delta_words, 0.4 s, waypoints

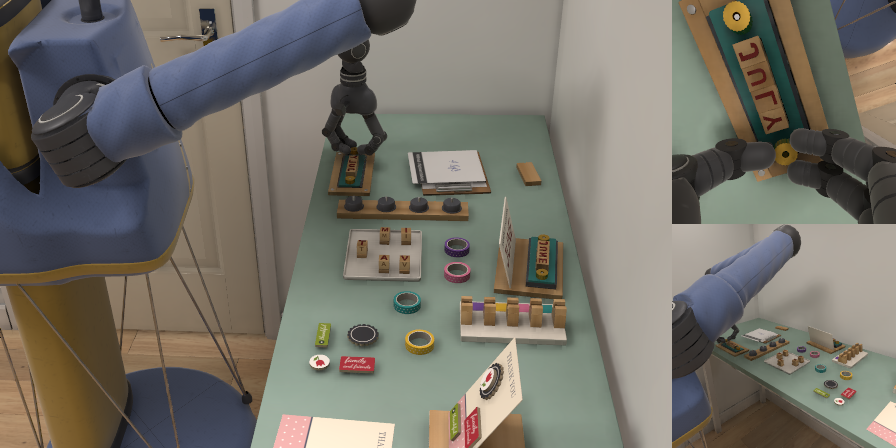R 11 954 1833, 0 100 0, -88 0 48, 11, tips 0 -19 158, 15 14 160, -15 14 160. Base. Camera 985, -2 53 85, 100 4 0

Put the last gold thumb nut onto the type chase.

R down 3 tipaway 0 close 11t500502499i500496498m500497499 B500500500
